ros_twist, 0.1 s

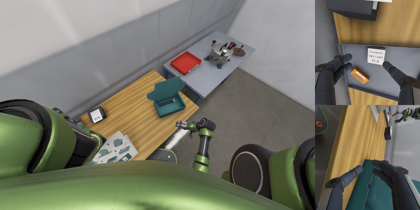R 362 -125 122, 17 85 -50, 10 49 87, 21, tips 0 -20 146, 12 18 147, -12 18 147. L 243 681 103, 13 23 -96, -70 -67 -26, 71, tips 0 44 145, 12 -43 147, -12 -43 146. Base. Camera 96 9 952, 46 6 -89, 12 -99 0

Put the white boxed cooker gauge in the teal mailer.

right_twist: {linear: {x: -0.004, y: 0.003, z: 0.002}, angular: {x: 0.00, y: 0.00, z: 0.00}}
right_gripper: {position: 0.021}
right_thumb: {thumb_x: 0.000, thumb_y: 0.000, thumb_z: 0.000}
right_index: {index_x: 0.000, index_y: 0.000, index_z: 0.000}
right_middle: {middle_x: 0.000, middle_y: 0.000, middle_z: 0.000}
left_twist: {linear: {x: -0.001, y: 0.001, z: -0.005}, angular: {x: -0.04, y: -0.03, z: 0.01}}
left_gripper: {position: 0.072}
left_thumb: {thumb_x: 0.000, thumb_y: 0.000, thumb_z: 0.000}
left_index: {index_x: 0.000, index_y: 0.000, index_z: 0.000}
left_middle: {middle_x: 0.000, middle_y: 0.000, middle_z: 0.000}
cmd_vel: {linear: {x: 0.000, y: 0.000}, angular: {z: 0.00}}
